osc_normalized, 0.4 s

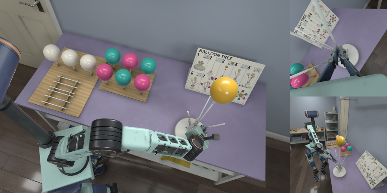R 679 -60 263, 61 39 -69, 23 -92 -31, 5. Base. Camera 244 -297 1225, 19 45 -87, 95 -31 5

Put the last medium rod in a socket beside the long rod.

[0.181, -0.017, 0.013, -0.007, -0.082, 0.020, 1.00, 0.000, 0.000, 0.000]
